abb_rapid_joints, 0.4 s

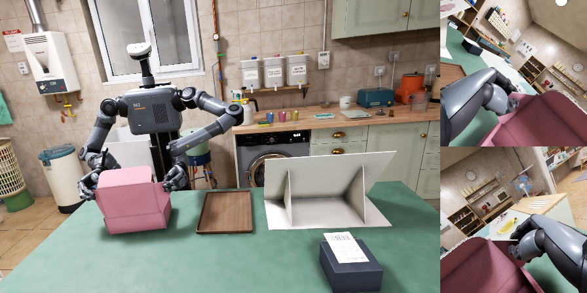R joints 9 37 -37 111 -31 -48 148, 626 -145 171, 74 57 -35, 61 -79 1, 0, tips 17 42 122, 24 56 124, 6 57 123, -14 43 56. L joints 48 62 -70 118 156 65 3, 627 120 170, 77 -61 -16, -63 -78 -6, 0, tips 17 -43 121, 24 -57 124, 6 -57 123, -14 -43 56. Torso joints 721. Base. Camera 1459 337 614, -94 1 -35, 5 99 -10
T_ROB_R: MoveAbsJ [9.2,37.3,-36.7,110.9,-30.6,-48.4,147.8], vmax, fine, tool0;
T_ROB_R: g_MoveTo 0.0;
T_ROB_R: Set_thumb [16.9,42.0,121.6];
T_ROB_R: Set_index [24.3,56.1,124.1];
T_ROB_R: Set_middle [5.6,56.7,123.3];
T_ROB_R: Set_ring [-13.5,42.5,56.5];
T_ROB_L: MoveAbsJ [47.9,61.7,-70.1,117.6,156.1,64.6,3.2], vmax, fine, tool0;
T_ROB_L: g_MoveTo 0.0;
T_ROB_L: Set_thumb [16.8,-42.5,121.4];
T_ROB_L: Set_index [24.4,-57.2,124.2];
T_ROB_L: Set_middle [5.6,-56.6,123.5];
T_ROB_L: Set_ring [-13.6,-43.0,56.2];
Set_torso [720.8];
Set_base [0.0,0.0,0.0];

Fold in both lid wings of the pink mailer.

T_ROB_R: MoveAbsJ [10.8,30.0,-41.3,110.1,-37.8,-58.6,149.2], vmax, fine, tool0;
T_ROB_R: Set_thumb [19.1,53.6,116.9];
T_ROB_R: Set_index [23.3,46.3,120.1];
T_ROB_R: Set_middle [5.6,50.5,120.8];
T_ROB_R: Set_ring [-13.3,41.8,56.9];
T_ROB_L: MoveAbsJ [49.4,54.0,-68.9,117.9,162.2,76.1,-3.9], vmax, fine, tool0;
T_ROB_L: Set_thumb [19.0,-53.6,117.4];
T_ROB_L: Set_index [23.4,-47.8,120.9];
T_ROB_L: Set_middle [5.6,-50.3,121.2];
T_ROB_L: Set_ring [-13.3,-42.2,56.4];
